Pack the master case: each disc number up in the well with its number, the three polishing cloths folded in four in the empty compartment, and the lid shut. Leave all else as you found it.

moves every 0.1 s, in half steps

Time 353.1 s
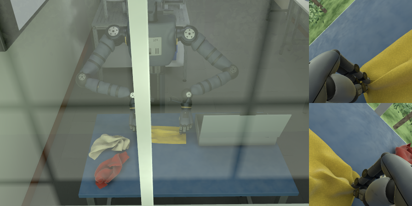C537 R474809586500600500510500401000t514541624i523548625m506545623r490543556l478542551e394746633 L537809585500600500509500600000t516455623i525448626m505457622r490457556l478458551e611745646

R500510492 L499512490
R500508492 L500508494
R500506494 L499504496
L499502498
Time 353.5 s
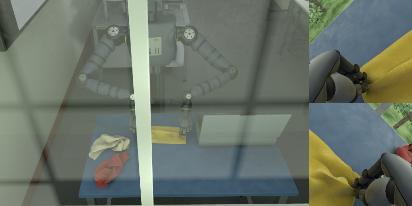C537 R474811584500600500510500401000t514541624i523548625m506545623r490543556l478542551e395747632 L537811583499600500509500600000t516455623i525448626m505457622r490457556l478458551e610746645

hold
L502500499
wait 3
R500502500 L499502498
R500506500 L499506496
R499510498 L499508496
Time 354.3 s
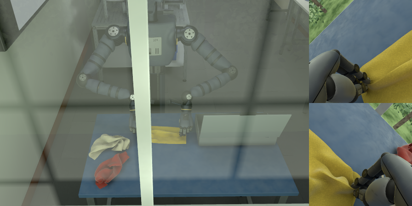C537 R474812584500600500510500401000t514541624i523548625m506545623r490543556l478542551e395747633 L537812583500600500509500600000t516455623i525448626m505457622r490457556l478458551e610746645

R499510498 L499510496
R499510498e503498495 L500510494
R501508498 L500508494
R501506498 L499508496
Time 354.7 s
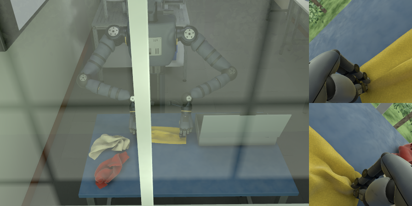C537 R474814583500600500510500401000t514541624i523548625m506545623r490543556l478542551e396747632 L537814582500600500509500600000t516455623i525448626m505457622r490457556l478458551e609747645

R499506498 L499508498
R499506498 L502508499
L502508499
hold
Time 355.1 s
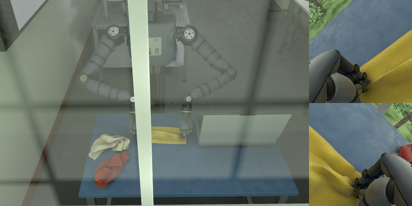C537 R474815583500600500510500401000t514541624i523548625m506545623r490543556l478542551e396747632 L537814581499600500509500600000t516455623i525448626m505457622r490457556l478458551e609748644

hold
hold
R499504496t504524489i497488495m499493496r500499501 L501506498t502479489i495515493m500506496r500500501
R500504494t503512495i499497498m500502499r500498503l500499501 L503504495t501491496i497506497m500497500r500501502l500500502
R500504492t501498499i500509501m501512501r500499505l500499504 L502504493t499506500i498494500m501486502r500501505l501503505
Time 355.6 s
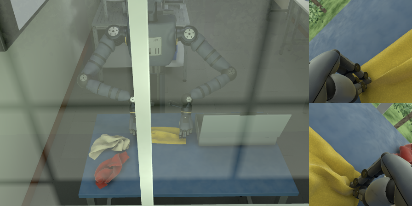C537 R474815582500600500510500401000t514540624i525548625m506547623r490542558l478541552e396747632 L537815581500600500509500600000t516452622i526448626m505456622r490457557l478458552e609748644

R500504492t500499500i498508501m500509502r500498506l501498505 L500502492t499509502i497495500m501488503r500502505l501504506
R498502492t501489501i499515500m501515503r500499504 L500500492t500520503i499488500m501482504r500501504l501502506
R498504492t501492501i499511499m500507502r500500502l500499502 L500500492t498517504i498495499m501489504
R498502492t501484500i498518498m500512500r500500502l500500502 L500500492t499516501i497487498m501488501r500500502
